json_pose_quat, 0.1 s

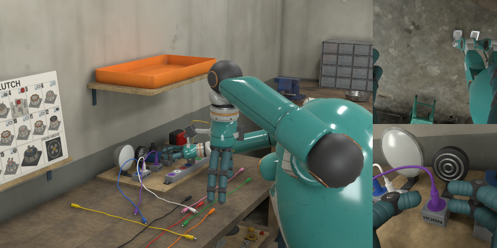R 641 -484 76, 98 15 -15, 14 -99 -7, 28, tips 0 -24 129, 12 22 131, -12 22 130. L 233 371 325, 0 0 -100, 0 -100 0, 126, tips 0 75 145, 12 -74 147, -12 -74 147. Base. Camera 41 1428 752, 24 -93 -26, -97 -25 0
{"right": {"position": [0.641, -0.484, 0.076], "rotation": [0.074, -0.759, -0.030, -0.646], "gripper": 0.028, "thumb": [0.000, -0.024, 0.129], "index": [0.012, 0.022, 0.131], "middle": [-0.012, 0.022, 0.130]}, "left": {"position": [0.233, 0.371, 0.325], "rotation": [0.000, 1.000, 0.000, 0.001], "gripper": 0.126, "thumb": [0.000, 0.075, 0.145], "index": [0.012, -0.074, 0.147], "middle": [-0.012, -0.074, 0.147]}, "base": [0.000, 0.000, 0.000]}

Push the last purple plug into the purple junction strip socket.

{"right": {"position": [0.625, -0.485, 0.087], "rotation": [0.075, -0.759, -0.031, -0.646], "gripper": 0.027, "thumb": [0.000, -0.023, 0.130], "middle": [-0.012, 0.021, 0.130]}, "left": {"position": [0.233, 0.370, 0.325]}}
